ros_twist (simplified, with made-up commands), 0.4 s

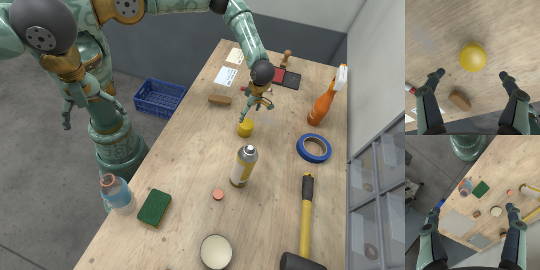R 356 40 345, 0 0 -100, 0 100 0, 83, tips 0 -49 96, 0 49 97. L 281 467 99, 0 0 -100, 32 -95 0, 72, tips 0 42 97, 0 -41 97. Camera 671 103 662, -53 26 -81, 39 92 4

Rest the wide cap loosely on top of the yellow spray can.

right_twist: {linear: {x: 0.000, y: 0.000, z: 0.000}, angular: {x: 0.00, y: 0.00, z: 0.00}}
right_gripper: {position: 0.083}
right_thumb: {thumb_x: 0.000, thumb_y: 0.000, thumb_z: 0.000}
right_index: {index_x: 0.000, index_y: 0.000, index_z: 0.000}
left_twist: {linear: {x: 0.000, y: -0.002, z: -0.089}, angular: {x: 0.00, y: 0.00, z: 0.00}}
left_gripper: {position: 0.072}
left_thumb: {thumb_x: 0.000, thumb_y: 0.000, thumb_z: 0.000}
left_index: {index_x: 0.000, index_y: 0.000, index_z: 0.000}
